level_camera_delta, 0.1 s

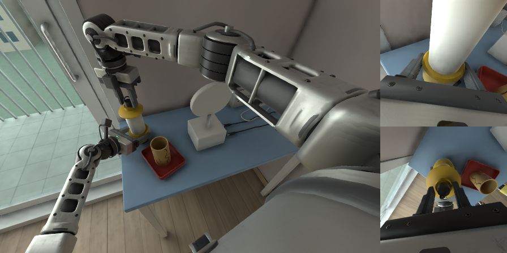R -206 327 413, 0 100 1, 95 0 -31, 39. L -205 480 414, 45 37 81, 87 0 -49, 79. Base. Head -30 47. Camera 515, 0 74 68, 100 0 0

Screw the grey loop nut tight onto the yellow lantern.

R501500500499489500500 L500500500500500500490 B500500500
